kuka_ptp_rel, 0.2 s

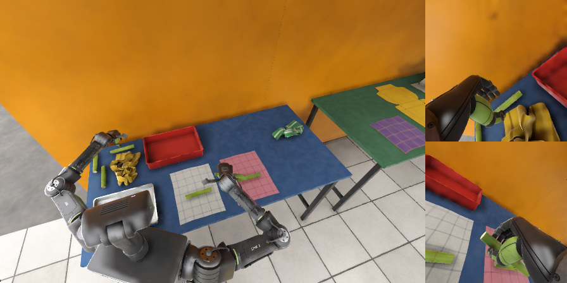R joints 59 53 -53 122 43 -71 47, 513 -171 950, 25 8 -97, 93 25 26, 20, tips 18 31 124, 21 66 126, 4 65 125, -12 64 122, -28 62 109. L joints 79 67 -70 81 52 -64 46, 598 505 960, 15 8 -98, -87 -46 -17, 36, tips 15 -21 125, 21 -73 126, 4 -73 126, -13 -74 122, -28 -75 109. Torso joints 357. Base. Camera -91 -283 1909, 65 17 -74, 23 -97 -2

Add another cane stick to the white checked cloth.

R: GRIP(5.4)
L: PTP_REL {A1 -1.46, A2 -3.88, A3 -0.13, A4 -9.64, A5 -0.95, A6 4.12, A7 -1.62}
L: GRIP(36.0)
